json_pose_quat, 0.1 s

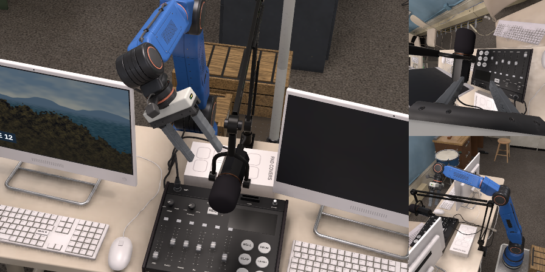R 956 76 324, 7 57 -82, -5 -82 -58, 76. Camera 2174 276 1470, -74 -12 -66, -18 98 2
{"arm": {"position": [0.956, 0.076, 0.324], "rotation": [0.302, -0.953, 0.034, -0.024], "gripper": 0.076}}

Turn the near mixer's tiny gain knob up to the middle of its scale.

{"arm": {"position": [0.945, 0.046, 0.283], "rotation": [0.231, -0.972, 0.037, 0.002], "gripper": 0.038}}
